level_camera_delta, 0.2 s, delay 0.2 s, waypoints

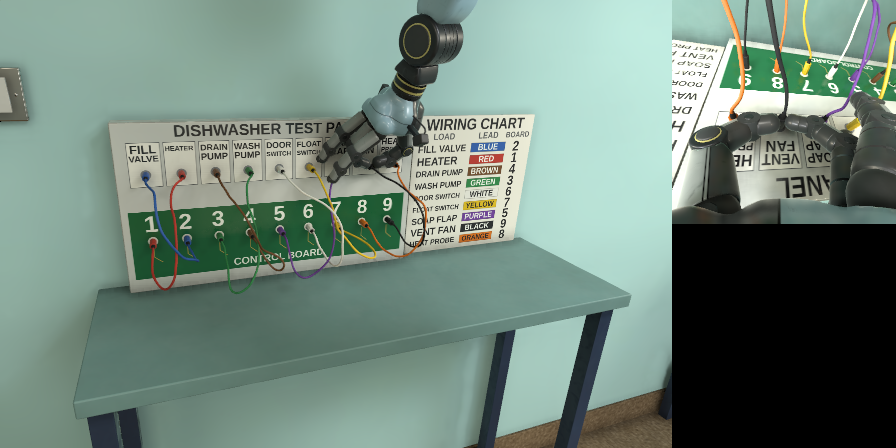R 76 211 950, -30 87 39, -88 -9 -47, 6, tips 0 -17 158, 30 94 176, 0 12 163, -30 95 177. Camera 450, 1 34 94, 100 -3 0

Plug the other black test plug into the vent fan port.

R504509486500500499494t500505497i500527484m500489492r500526484
